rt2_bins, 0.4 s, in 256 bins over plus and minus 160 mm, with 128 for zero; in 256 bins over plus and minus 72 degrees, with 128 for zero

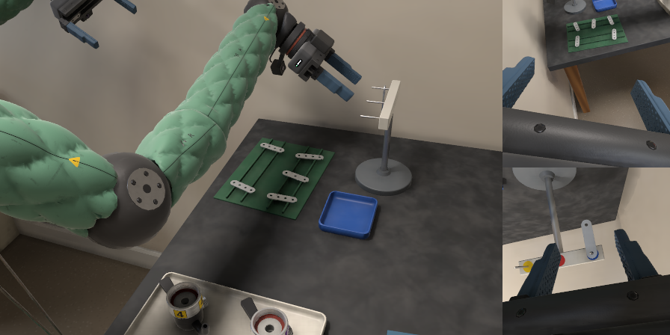R 915 34 170, 61 -52 -60, 65 76 0, 62. L 510 349 267, 59 -66 -46, -81 -50 -32, 110. Camera 494 -712 606, 22 78 -59, 94 -32 -8

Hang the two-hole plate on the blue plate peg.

0 109 143 137 128 128 127 0 128 128 128 128 128 128 0
